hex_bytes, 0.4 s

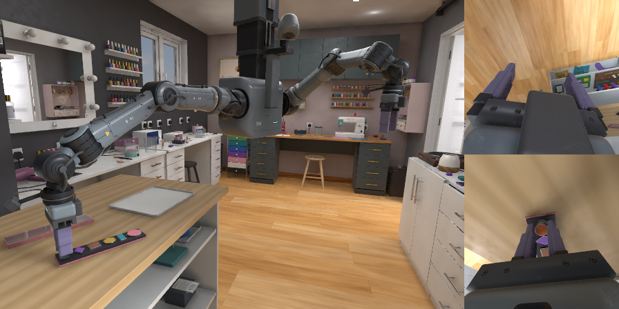R -414 366 637, 0 100 1, -68 0 74, 23. L 572 90 1015, 0 100 0, -68 0 -73, 94. Base. Camera 401, 0 19 98, 100 -2 0

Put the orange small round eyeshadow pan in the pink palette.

800802863800800800C5C800800800800800800000800800800
